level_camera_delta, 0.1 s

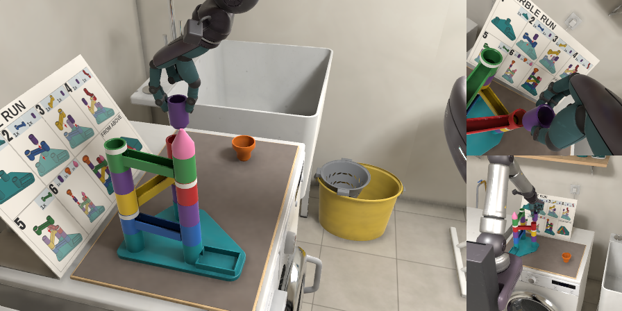R -108 374 704, 1 100 0, -94 0 35, 27, tips 15 24 124, 24 65 125, 6 66 125, -11 42 56, -22 41 51. Base. Camera 1505, -1 57 82, 100 2 0

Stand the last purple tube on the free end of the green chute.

R449471449500500500485t502527491i498486495m500487495r500500500l500500500 B500500500
